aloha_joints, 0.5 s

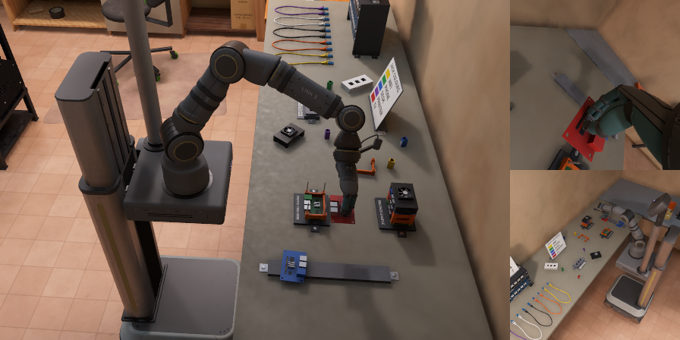R joints -22 27 -38 91 -23 62 89, 493 -165 122, -1 0 -100, -3 -100 0, 12, tips 13 27 104, 17 51 106, 4 52 105. Torso joints 512. Base. Camera 305 -948 1000, -4 71 -70, 100 6 1
[-0.387, 0.464, -0.670, 1.594, -0.406, 1.085, 1.559, 0.15, 0.013, 0.027, 0.104, 0.017, 0.051, 0.106, 0.004, 0.052, 0.105, 0.512, 0.000, 0.000, 0.000]

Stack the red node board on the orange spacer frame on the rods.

[-0.663, 0.276, -0.659, 1.899, -0.526, 1.145, 1.871, 0.00, 0.014, 0.034, 0.102, 0.017, 0.046, 0.104, 0.004, 0.049, 0.104, 0.512, 0.000, 0.000, 0.000]
